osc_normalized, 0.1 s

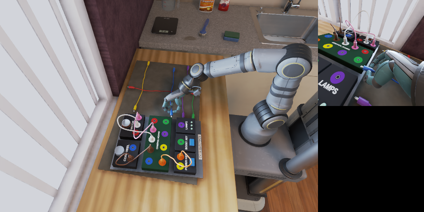R 466 24 945, -2 52 -86, 100 4 0, 2, tips 15 27 90, 15 47 92, 6 38 53. Base. Camera 448 507 1623, 9 -61 -79, -99 -14 -1

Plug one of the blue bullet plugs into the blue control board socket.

[0.001, 0.072, 0.040, -0.118, -0.007, 0.007, 1.00, 0.000, 0.000, 0.000, 0.000, 0.000, 0.000, 0.000, 0.000, 0.000, 0.000, 0.000, 0.000]
